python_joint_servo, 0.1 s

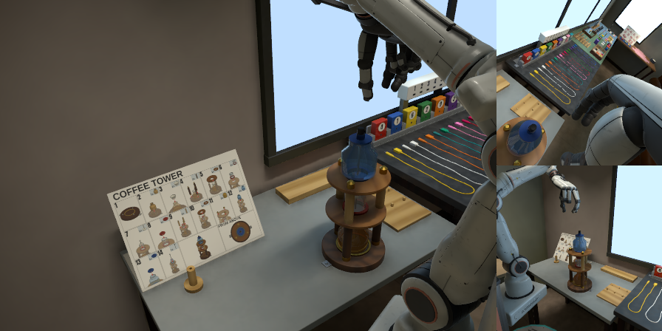R joints 16 -20 85 -88 134 21, 323 -213 561, 2 -1 -100, -18 -98 1, 60, tips 21 26 177, 34 107 178, 9 107 178, -14 57 94, -31 55 85. Torso joints 396. Base. Camera -84 663 935, 59 -62 -52, -75 -66 -7
arm.servo_j([0.281, -0.342, 1.479, -1.540, 2.335, 0.372])
arm.gripper.move(0.060)
arm.move_thumb(0.021, 0.026, 0.177)
arm.move_index(0.034, 0.107, 0.178)
arm.move_middle(0.009, 0.107, 0.178)
arm.move_ring(-0.014, 0.057, 0.094)
arm.move_little(-0.031, 0.055, 0.085)
torso.move(0.396)
base.move(0.000, 0.000, 0.000)

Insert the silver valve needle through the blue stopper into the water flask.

arm.servo_j([0.272, -0.355, 1.500, -1.552, 2.347, 0.368])
arm.move_thumb(0.021, 0.026, 0.176)
arm.move_little(-0.030, 0.055, 0.084)
